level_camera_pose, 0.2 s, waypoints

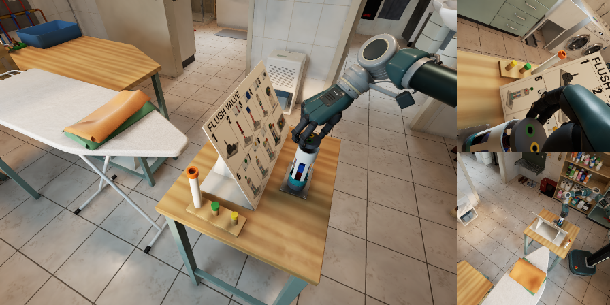R 215 378 431, -5 99 13, -92 1 -38, 48, tips 15 14 124, 24 77 125, 6 78 125, -10 43 56, -22 41 51. Base. Head -3 45. Camera 576, 0 71 71, 100 0 0
R554594358495599513408501462048t500500500i500500500m500500500r500500500l500500500 B500500500 E500500

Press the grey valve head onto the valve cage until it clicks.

R554597357492597524406501465033t502532492i498484496m500483495 E501500
